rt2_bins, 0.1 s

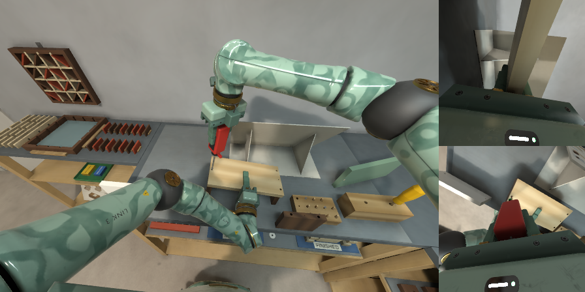R 477 36 307, 2 15 -99, 64 -76 -11, 42. L 477 -64 108, 100 0 0, 0 -15 99, 18. Base. Head 5 46. Camera 128 6 627, 70 6 -72, 8 -100 0

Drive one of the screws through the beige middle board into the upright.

0 128 128 128 128 128 128 252 128 128 128 128 128 128 254 128 128 128 128 128
